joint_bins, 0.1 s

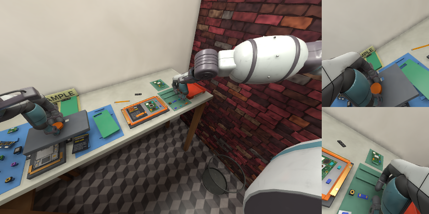R joints -4 97 33 133 55 -63 67, 614 -391 30, 0 -1 -100, 99 -16 0, 5, tips 24 40 133, 27 77 135, 8 54 93. L joints 123 57 -78 136 59 -88 77, 629 143 118, 2 -3 -100, -100 0 -2, 28, tips 21 -35 154, 34 -83 155, 9 -83 154. Torso joints 276. Base. Camera 248 -44 428, 60 -38 -70, -53 -85 0

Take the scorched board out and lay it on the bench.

118 139 136 130 126 128 142 9 128 128 128 128 128 128 128 128 128 127 128 127 128 127 128 128 26 128 128 128 128 128 128 128 128 128 130 128 128 128
